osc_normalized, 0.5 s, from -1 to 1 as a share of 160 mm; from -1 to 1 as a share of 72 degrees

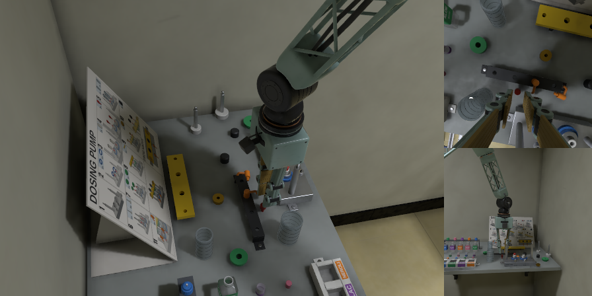R 386 -614 71, -1 0 -100, 7 -100 0, 26. Base. Camera 658 -42 885, -18 -66 -73, -98 22 4

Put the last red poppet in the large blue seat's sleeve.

[0.002, 0.004, -0.068, 0.001, 0.001, 0.007, 0.70, 0.000, 0.000, 0.000]
